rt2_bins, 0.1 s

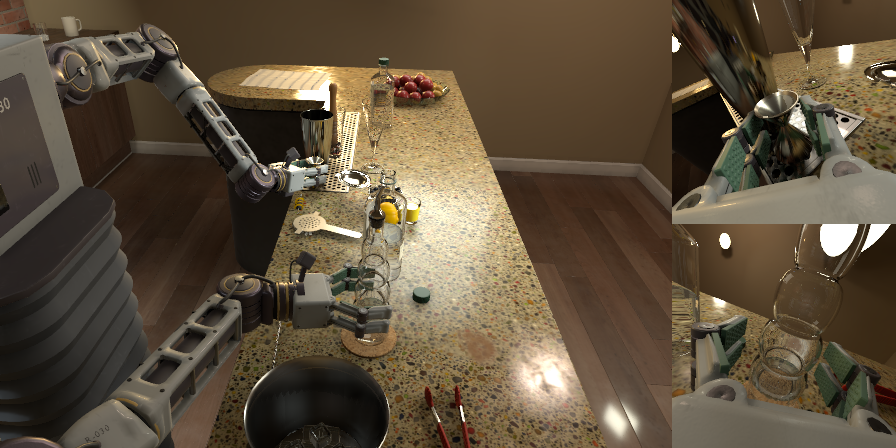R 641 85 91, 96 26 -9, 26 -97 1, 95. L 455 664 41, 50 83 -23, 86 -51 -1, 50. Camera 624 -573 644, -7 85 -53, 100 9 1

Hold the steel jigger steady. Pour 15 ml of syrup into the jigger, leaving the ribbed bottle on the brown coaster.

0 125 127 128 128 128 128 38 127 125 129 128 128 128 141
